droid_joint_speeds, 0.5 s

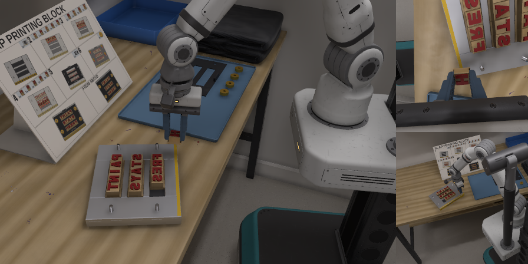R joints -26 25 114 -1 41 116, 486 210 76, 0 -1 -100, 100 2 0, 25. Torso joints 434. Camera 397 988 655, 4 -81 -59, -100 -8 5

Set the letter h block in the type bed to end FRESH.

[-0.36, 0.31, -0.54, -0.01, 0.23, 0.11, 0.83, 0.000]
